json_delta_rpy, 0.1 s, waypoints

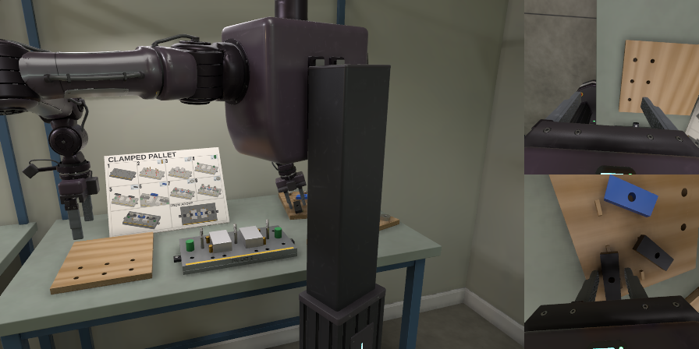R 412 -363 41, -12 -25 -96, -61 -74 27, 43. L 346 410 195, 0 0 -100, 91 -40 0, 102. Base. Camera -537 547 525, 76 -59 -27, -62 -79 -2

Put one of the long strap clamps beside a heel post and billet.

{"right": {"position": {"x": 0.3, "y": -0.1, "z": 0.5}, "rotation": {"roll": 0.1, "pitch": -0.2, "yaw": 0.1}, "grip": 0.03}, "left": {"position": {"x": 0.1, "y": 0.2, "z": -0.2}}, "base": {"forward": 0.5, "left": 0.2, "turn_left": 0.0}}
